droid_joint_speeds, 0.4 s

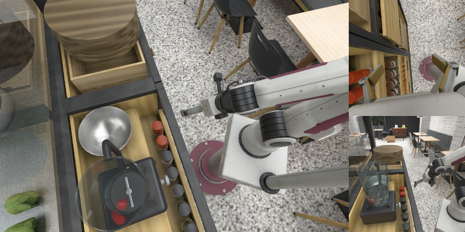R joints -15 -17 144 -30 39 -94, 329 -11 1021, 36 -23 -90, -74 -66 -12, 144. Camera 362 340 1691, 7 -39 -92, -95 -29 5

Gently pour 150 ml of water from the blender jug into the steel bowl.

[-0.35, -0.67, 0.00, -0.01, 0.31, -0.31, 0.00]
